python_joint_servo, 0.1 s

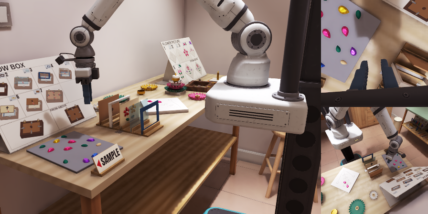R joints -24 44 95 0 42 1, 585 234 899, -1 -1 -100, 39 -92 0, 23. Torso joints 543. Base. Camera -43 1089 1200, 36 -88 -31, -93 -37 0
arm.servo_j([-0.420, 0.768, 1.651, -0.002, 0.736, 0.016])
arm.gripper.move(0.023)
torso.move(0.543)
base.move(0.000, 0.000, 0.000)

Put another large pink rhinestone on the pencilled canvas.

arm.servo_j([-0.489, 0.854, 1.514, 0.005, 0.782, 0.080])
